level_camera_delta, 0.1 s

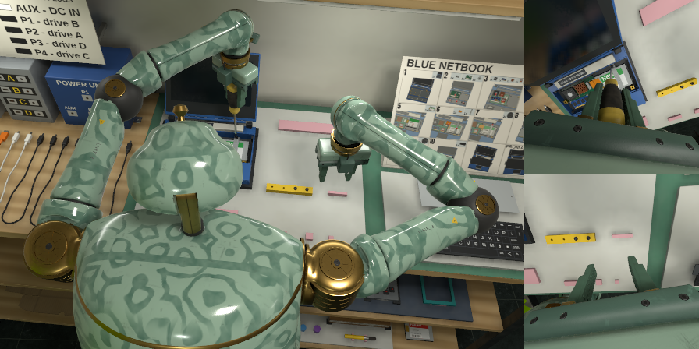R 200 871 651, -1 100 6, 100 1 9, 52. L -41 823 854, -1 100 1, 73 1 -69, 29. Base. Camera 1842, 3 80 60, 100 -3 0

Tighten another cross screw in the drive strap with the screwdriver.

R500500499 L501500499500447499471 B500500500
